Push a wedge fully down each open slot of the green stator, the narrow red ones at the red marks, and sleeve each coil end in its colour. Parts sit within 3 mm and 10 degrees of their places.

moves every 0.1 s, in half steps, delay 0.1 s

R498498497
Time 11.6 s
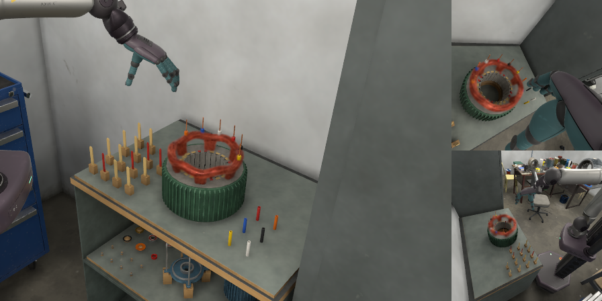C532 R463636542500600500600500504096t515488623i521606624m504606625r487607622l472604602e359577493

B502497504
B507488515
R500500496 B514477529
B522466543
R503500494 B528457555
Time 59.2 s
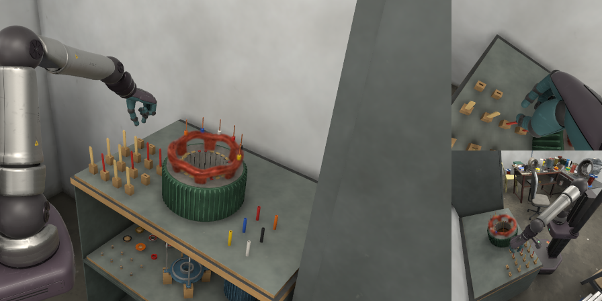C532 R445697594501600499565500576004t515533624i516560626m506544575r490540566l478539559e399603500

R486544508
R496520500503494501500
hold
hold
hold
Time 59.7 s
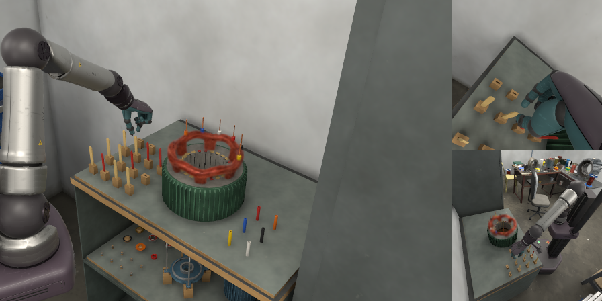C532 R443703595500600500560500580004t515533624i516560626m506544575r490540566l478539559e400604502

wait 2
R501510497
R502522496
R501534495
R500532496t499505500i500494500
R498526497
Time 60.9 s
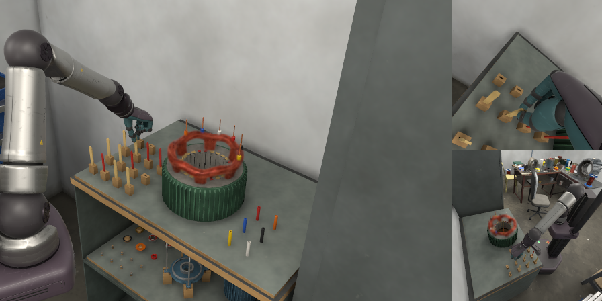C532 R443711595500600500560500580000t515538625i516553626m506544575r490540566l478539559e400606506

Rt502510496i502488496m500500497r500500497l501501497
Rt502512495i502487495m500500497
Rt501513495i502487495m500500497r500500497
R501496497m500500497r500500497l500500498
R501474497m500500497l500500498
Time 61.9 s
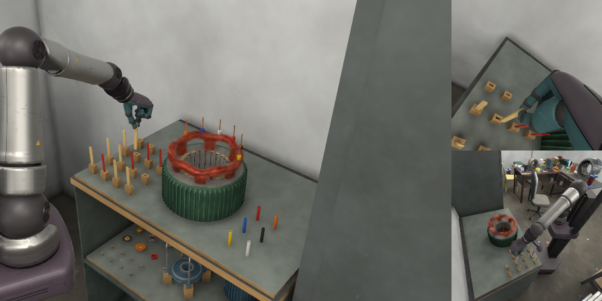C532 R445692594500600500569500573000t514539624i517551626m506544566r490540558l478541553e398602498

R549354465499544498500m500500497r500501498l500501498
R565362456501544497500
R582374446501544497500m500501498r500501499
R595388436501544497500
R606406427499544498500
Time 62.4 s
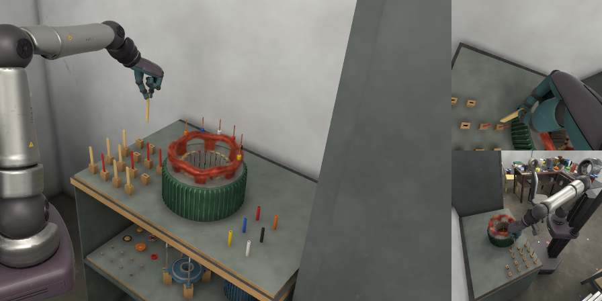C532 R460662585502600500589498546000t514539624i517552626m506545563r490542556l478542551e396598490

R613420423499544498500t503512496r499502499
R621440418499544498500
R627458415499546498500
R629484412501546497500
R629504412501544497500
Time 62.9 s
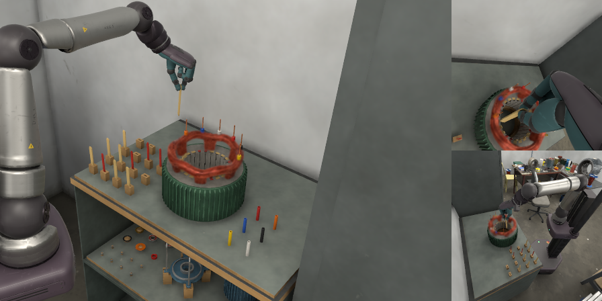C532 R484650569502600499599498517000t515539624i517552626m506545562r490543556l478542551e400598491

R626534414501544497500
R618560420501544497500e535528556
R598592434499544498500
R574610448499542498500
R546602464501534497500
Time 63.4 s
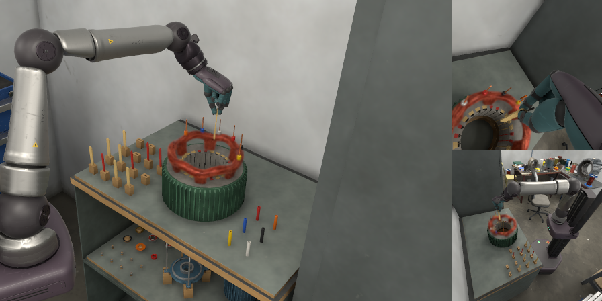C532 R511665552503600498598497480000t515539624i517552626m506545562r490543556l478542551e409605504

R525582479501526497500
R507558489501516497500
R501542495499512498500
R500524496
hold
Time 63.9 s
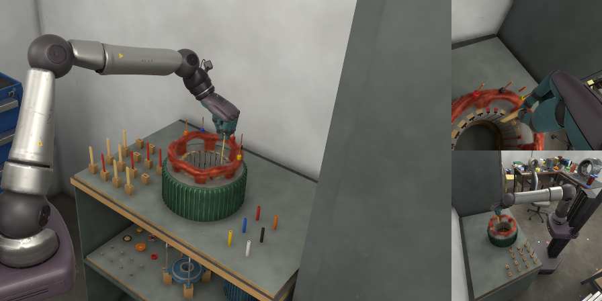C532 R514678549504600498594495466000t515539624i517552626m506545562r490543556l478542551e411610511

hold
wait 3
R508498493502500496500
R516500488504498491500
R520504486
R516506488
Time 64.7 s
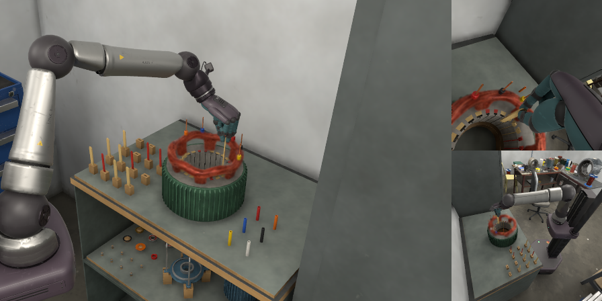C532 R516679549506600499594494466000t515539624i517552626m506545562r490543556l478542551e411610511

R511506491t503513496i502489496
R505506497
R501502497
hold
hold
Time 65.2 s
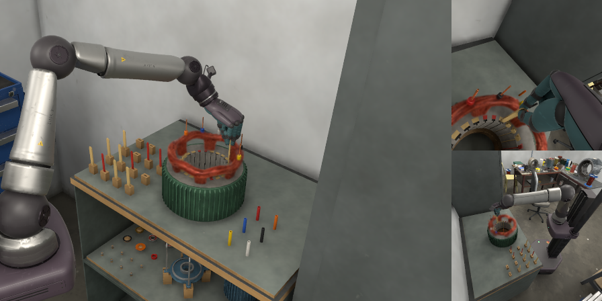C532 R518680548508600499594492467000t515540624i517552626m506545562r490543556l478542551e411611511

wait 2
R499500498
R497502499
R497506499
R498508497
R498510497
R498512497
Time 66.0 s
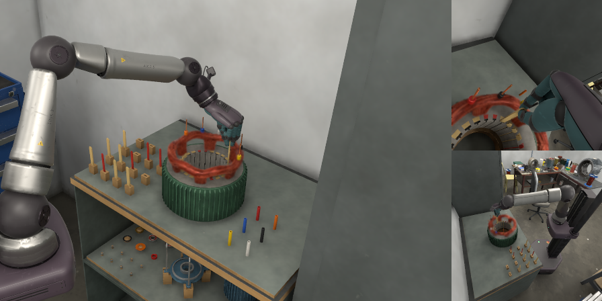C532 R518681548508600499594492467000t515540624i517552626m506545562r490543556l478542551e411611512

hold
hold
hold
R501508497
R501510497t502509497i501490497
R498506497t501503499i501497499
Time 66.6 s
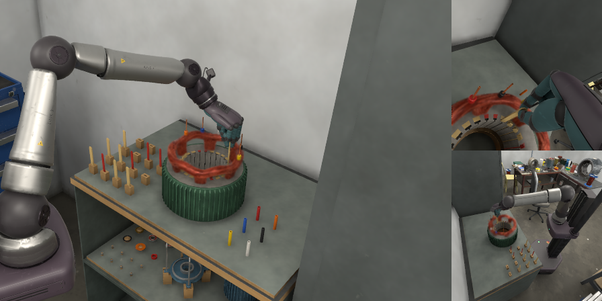C532 R518682548508600499594492467000t515540624i517552626m506545562r490543556l478542551e411611512

R498496497t500499500i500501500
R498490497t500497500i500503500
R500486496t500495500i499505500
R501472497t500493500i499507499m500499505r500498504l501498502
R498458497500498500500t500496500i499505499m500499504r500499503l501497503
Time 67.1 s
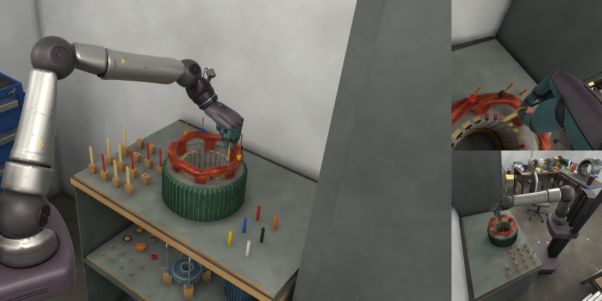C532 R518682548508600499594492467000t515537624i516555626m506545562r490543556l478542551e411611512

R490452499500490500500t500499500m500499508r500498507l500499504
R484458500502480499500i500501500m500500505r500500504l500499503
R484474500500482500500r500499503
Rm500500502r500500502l501500502
R497496499500496500500i500499500m500500502r500500502l501500502
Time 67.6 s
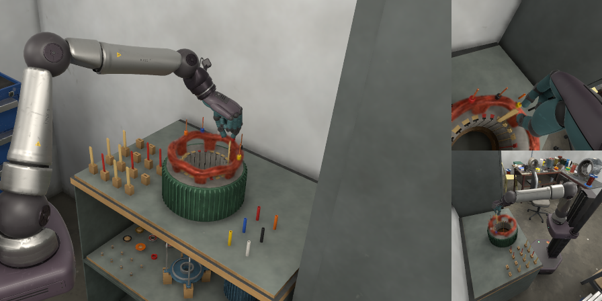C532 R516674548508600500596492475004t515533624i516561625m506544571r490541562l478539556e410607507

Rm500500502r500500502
Rm500500502r500500502l500500502
R498500497t500504500i500496500m500500502r500499502l500500502
R489506502499490503500t501502500i500499500m500500501r500499501
R481514507497478506500t500503500i500497500m500500501r500499501
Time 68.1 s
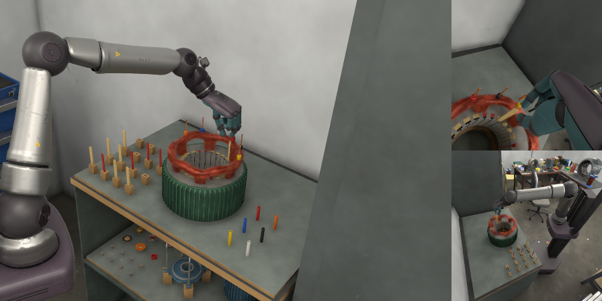C532 R515674548508600500597492478000t515536624i516558625m506543574r490540566l478539559e410606506

R475530510494462510500i500499500m500500499r500500499
R479542508494454513500m500500501r500500501
R486548504495462512500t500502500m500500499r500500499
R496546500498476508500t500501500m500500501r500500501
R497538499i500499500
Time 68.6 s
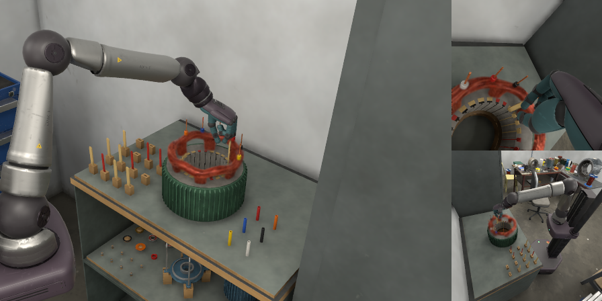C532 R511682550501600497600499503000t515538624i516557625m506543574r490540566l478539559e412604501

R498534497498496501500
R498530497
R497532495
R495542496
R496552493
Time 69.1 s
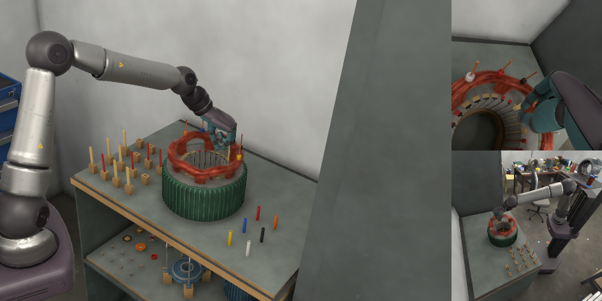C532 R512687550502600497600498507000t515538624i516556625m506543573r490540566l478539559e413605503

R494562494
R497570495
R497576495
R497584495
R495584496m499500502
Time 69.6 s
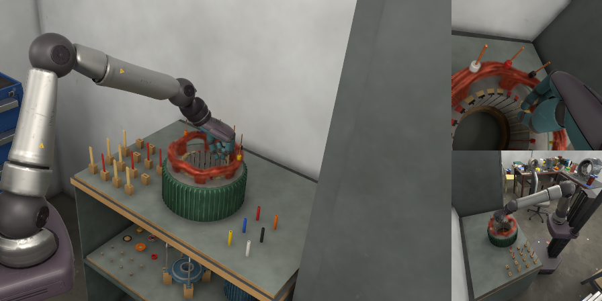C532 R512696550503600497600498507000t515538624i516556625m506543573r490540566l478539559e414607506

R494582494m499500503
R494572494
R495560496
R495546496
hold
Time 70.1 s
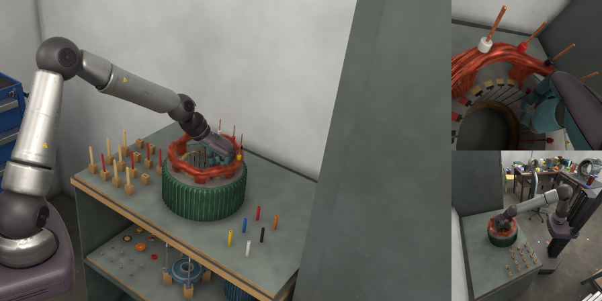C532 R512707550503600497600497507000t515538624i516555625m506543574r490540566l478539559e415611511

Ri500502501m500501502
hold
Ri500502501
R495524496
R498512497i499502500m500500503
R498494497
R495468499501498506500
R489438502502494503500
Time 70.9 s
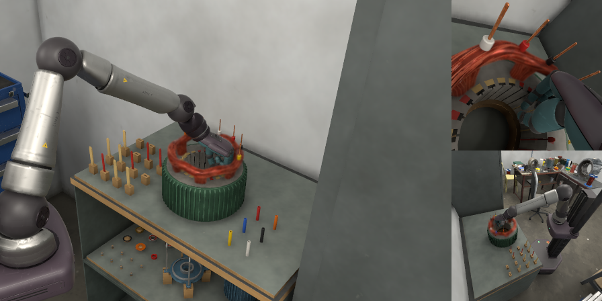C532 R511707550501600496600499507000t515538624i516557626m506544576r490540566l478539559e415610510

R472398512502482503500i500499500m500500499
R453378523501470502500m500500498
R431372537501462502500
R415382549503458501500t500495500i500504500
R399400561503458501500
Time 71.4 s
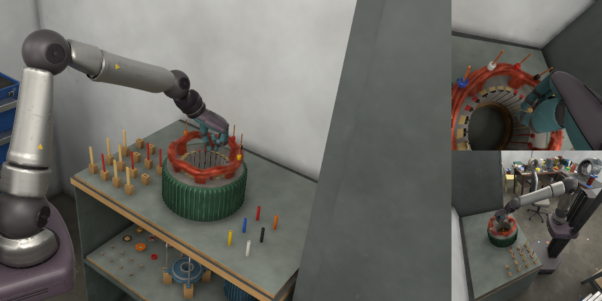C532 R504687554501600497598500522000t515538624i516557626m506544575r490540566l478539559e411602497

R388422569501456502500
R379456574501456502500
R377492575501458502500
R387542568503458501500
R406586557503458501500
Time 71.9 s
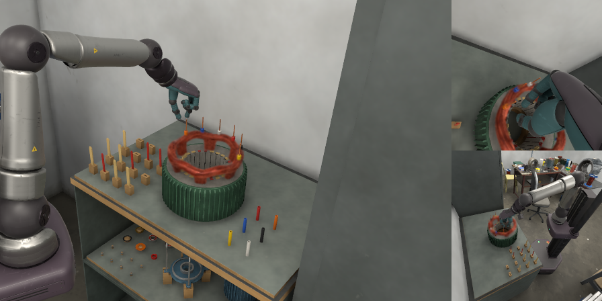C532 R480672570501600498585500552004t515533624i516560626m506544575r490540566l478539559e405596486

R434624538504458502500
R458638524502458503500
R480622509501466502500
R492594502503474501500
R496552498
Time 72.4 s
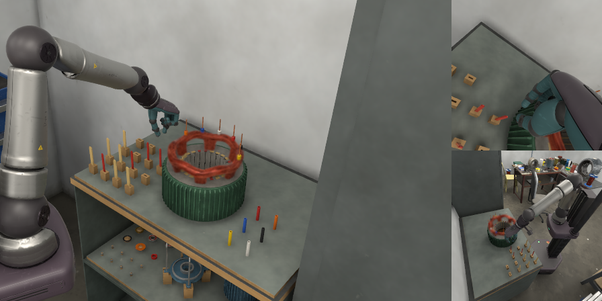C532 R466696579500600499565501576004t515533624i516561626m506544575r490540566l478539559e409599492

R498522497
hold
hold
R501498497500500500500
R501500497
R500512496
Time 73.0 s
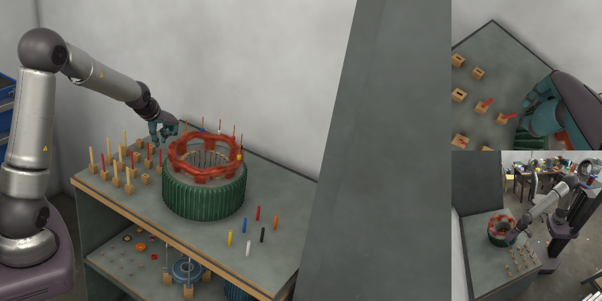C532 R465703579500600500560500580004t515533624i516561626m506544575r490540566l478539559e413600494

R501526495500498500500
R501536495
R501534495t500505500i500494500
R500526496
R498518497t500505500i501493500
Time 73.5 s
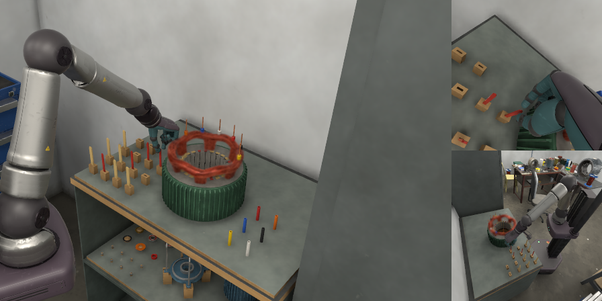C532 R465710578500600500559500580000t515536625i516557626m506544575r490540566l478539559e415602497

Rt500505500i501494499
Rt500505500
Rt500502499
Rt501506498i501493498m500500498r500500498l500500499
Rt501510496i502488496m500500497r500500497l501500497
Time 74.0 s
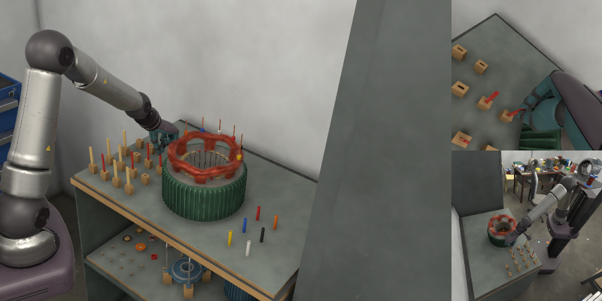C532 R465711578500600500560500580000t515539625i516553626m506544574r490540566l478539559e415602497

Rt501512495i502487495m500500497
Rt501513495i502487495m500500497r500500497l501501497
R499496498m500500497r500500497l501501497
R499472498m500500497
R501442497t501512496m500500497r500500497l500500498
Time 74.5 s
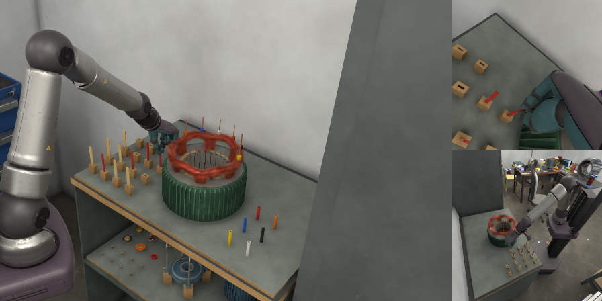C532 R465711579500600500560500580000t515539624i516552626m506544570r490540562l479540555e415602497

R502404496500500500500
R503376494t502512496m500500497r500501497l500500498
R511352491500504500500
R520342486500508500500m500500497r500501498l500501498
R533338481500524500500
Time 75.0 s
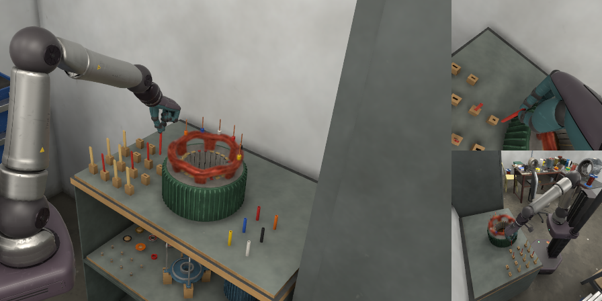C532 R467687578500600500561500580000t514539624i517552626m506544566r490541558l479540552e411597487

R545342474499540498500m500501498r500501498
R564354463501552497500
R584370454501554497500
R608402440501556497500t503512496i502488496m500500499r499502499l500501500e501506518
R625438433501556497500
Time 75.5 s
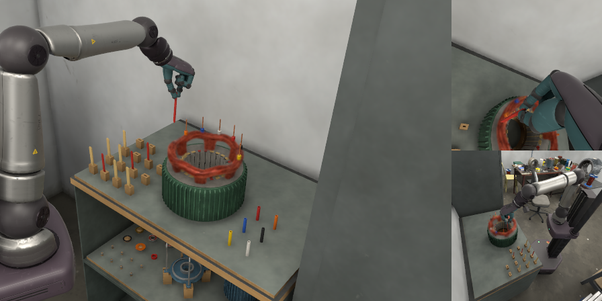C532 R480655571501600501582499557000t514539624i517552626m506545563r490542556l478541551e408595480

R632490429500554496500
R630534430500554496500
R615580436500554496500
R595608448502554496500
R564616463502548496500
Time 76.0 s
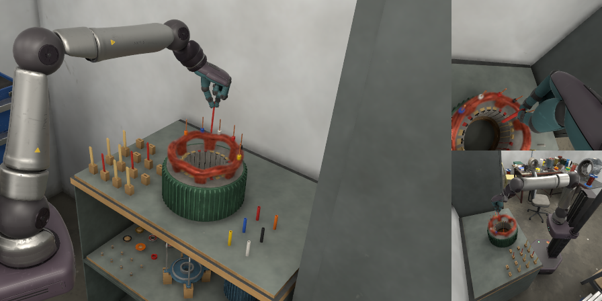C532 R508659557503600500598497518000t515539624i517551626m506545563r490543556l478542551e412598489

R537606476501540497500
R515578487501528497500
R505554493501518497500
hold
R500510496499504498500
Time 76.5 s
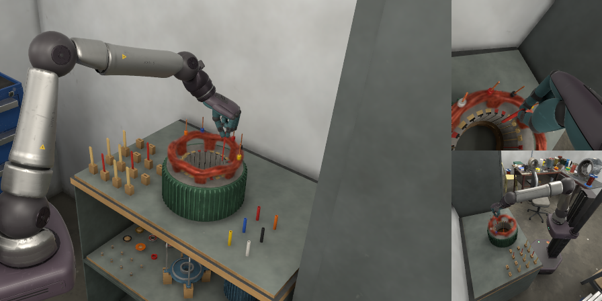C532 R515678553505600500600495493000t515539624i517551626m506545563r490543556l478542551e415604501

hold
R499500498
hold
R501498497
R508500493507500496500
R517502490512500493500
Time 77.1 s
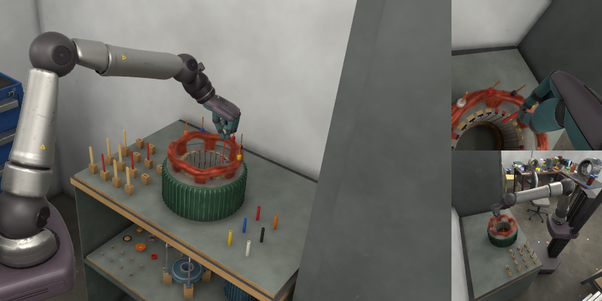C532 R515679553506600500599494492000t515539624i517551626m506545563r490543556l478542551e415605502

R519504489
R517504490
R510504494502500499500
R504504495502500499500
R501504497
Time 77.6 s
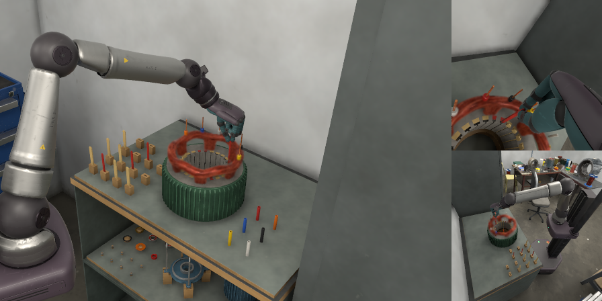C532 R519680552509600505599492491000t515539624i517551626m506545563r490543556l478542551e416605502

hold
hold
R498498497
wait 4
R500500496
R500504496
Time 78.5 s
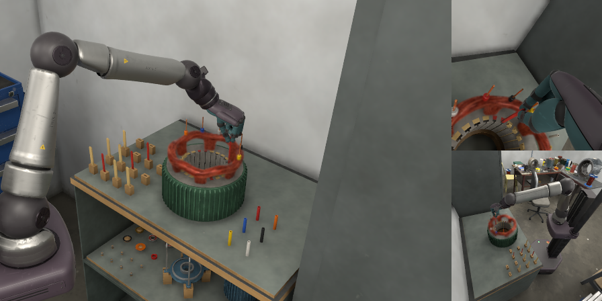C532 R519680552509599505599492491000t515539624i517551626m506545563r490543556l478542551e416605502

R500508496
R500512496
R498512497
hold
hold
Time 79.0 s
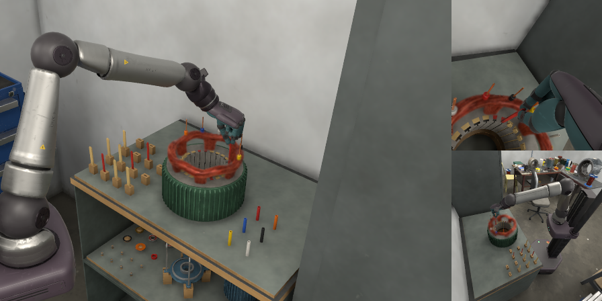C532 R519682551509599505599492491000t515539624i517551626m506545563r490543556l478542551e416605502

R499506498
Rt504513496i502489496
hold
Rt502510497i501492497
R499502498t500504499i500498500
R499498498t500499500i500502501
R499496498t500498500i499504501
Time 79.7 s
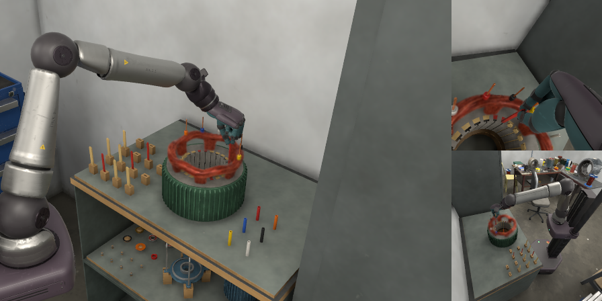C532 R519682552509599505599492491000t515538625i517551625m506545563r490543556l478542551e416605502

R498492497t500496499i499506500
R498476497t501494499i499510499m500499505r500498504l501498503
R498458497500498500500i499510499m500499506r500499503l500499503
R491454496500490500500t500499500i499506499m500500506r500498507l501498505
R484460496500480500500t500502500i500502500m500500504r500499504l500499503
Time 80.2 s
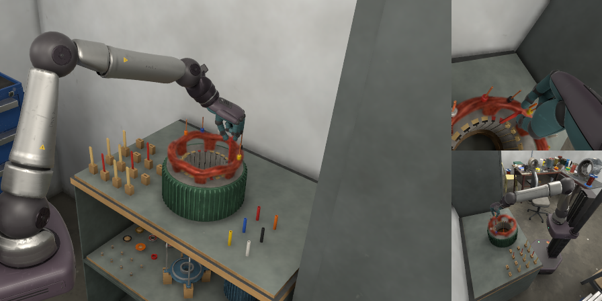C532 R519678552509600505599492492006t515531624i516560625m506544568r490542559l478541554e416605501

R484474496500482500500m500501503r500500504
Rm500500502r500500502l500500502
Rm500500502r500500502
Rm500500502r500500502
Rm500500502r500500502l501500502
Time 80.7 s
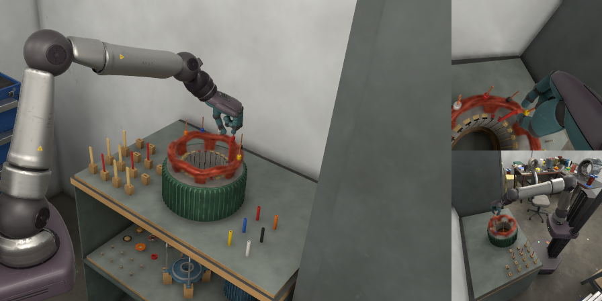C532 R516674552508600505600492501004t515534624i516560625m506544572r490541564l478540558e415602496

R498500497500498500500t500503500i500496500m500499502r500499502
R488504500497488502500
R476514502493476504500t500503500
R471528505489462509500t499500500r500500499
R472542504487454510500t500501500r500500499
R483548503489460509500t500499500i500499500
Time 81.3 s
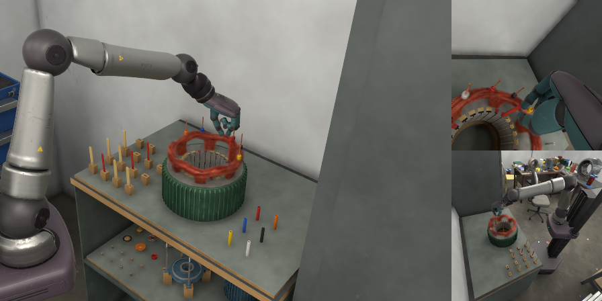C532 R513677552504600501598495517000t515536624i516556625m506543574r490540566l479539559e416600493

R491546501491474505500m500500499r500500499l500500499
R497540499497486502500m500501500r500500501l500499500
R499534498t500501500r500500499
R500530496t500501500m500500499l501500500
R500530496
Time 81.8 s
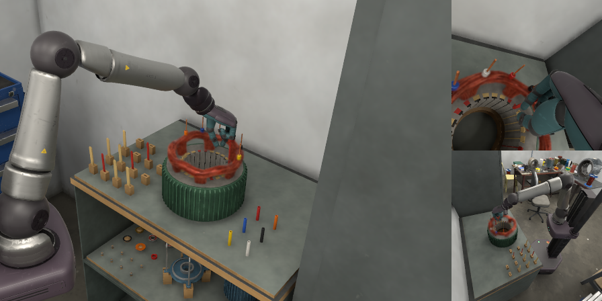C532 R511686553501600497594500533000t515536624i516556625m506544574r490540566l478539559e419601493

R500540496499502503500i500499500l500501499
R498550497l500500499
R498558497
R498564497t500501500i500501500m500500503r500500501l500500501
R497572495
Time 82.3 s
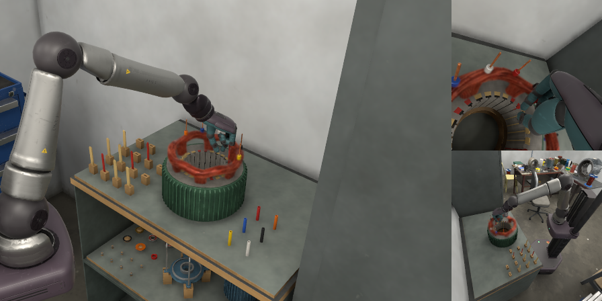C532 R512691553503600498594498533000t515537624i516555626m506543571r490540565l479539558e420602495

R497578495m500501504
R497580495m500501504
R496578493
R496568493
R496556493m499501502
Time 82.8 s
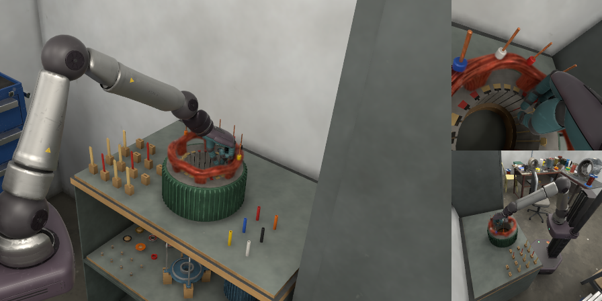C532 R512703553503600498594498533000t515538624i516556626m507544574r490540566l478539559e423606501

R496540493
Rm499500502
hold
Ri500501500
Ri500502500m500500502
R497524495
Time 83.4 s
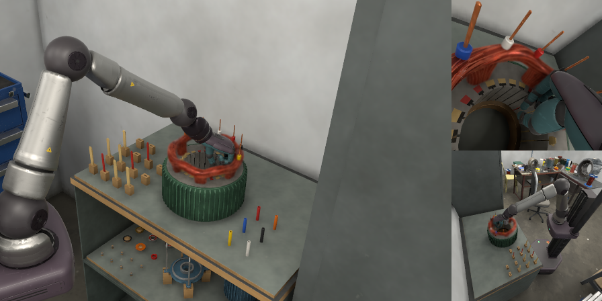C532 R512707553504600498594497533000t515538624i517555625m506544575r490540566l478539559e423607503

R497512495i499503501
R498494497i499502501
R495470496499500505500i499502501
R490440499500496504500m501500500
R480402502501490502500m501500499
R468376512501482502500i500499500m500500498
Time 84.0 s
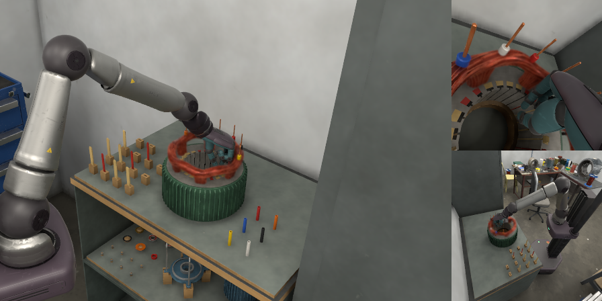C532 R510699553501600497594500535000t515538624i516557626m506544576r490540566l478539559e421604497

R448370525501478502500
R426378540501474502500
R405398555501474502500
R389420564501474502500t500495500i500504499
R378448573501474502500
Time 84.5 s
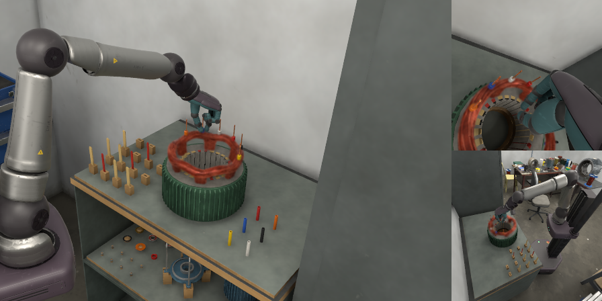C532 R494674563501600498586500552000t515537624i516557626m506544574r490540566l478539559e413597484

R373474576501474502500
R370506575501474502500
R374532573503474501500
R384564567503474501500
R400590558503474501500
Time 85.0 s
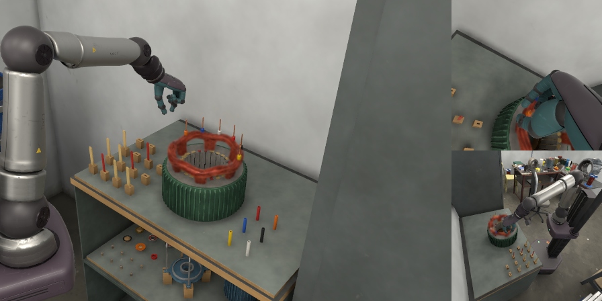C532 R469674578501600499575500566004t515533624i516560625m506544574r490540566l478539559e409596484

R423614542501474502500
R444626530501476502500
R468612516501480502500
R483588507503484501500
R495548499
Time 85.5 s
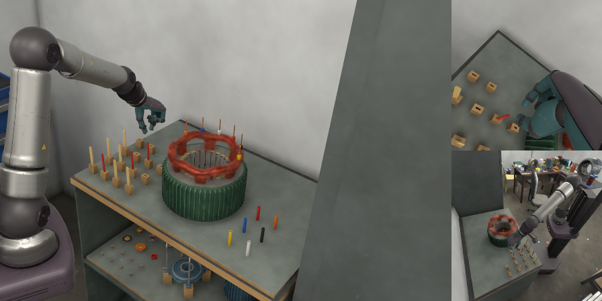C532 R454700587500600500561500579004t515533624i516560625m506544574r490540566l478539559e409601495

R498522497
hold
hold
hold
R500512496498500501500
R500524496
